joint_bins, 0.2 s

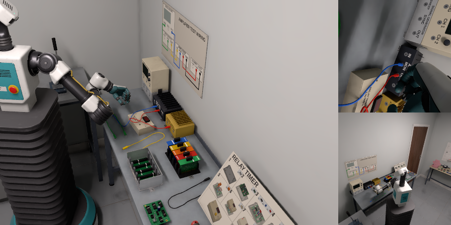R joints -30 47 126 -9 -100 20, 220 -507 124, -48 -66 -58, 88 -38 -30, 12, tips 17 28 106, 18 66 108, 6 44 74, -10 40 66, -21 39 60. Torso joints 451. Base. Camera -1359 -787 1207, 81 2 -58, 4 -100 3

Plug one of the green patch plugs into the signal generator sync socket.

115 112 133 105 115 158 32 128 128 128 128 128 128 128 128 128 128 128 128 128 128 128 128 128 128 128
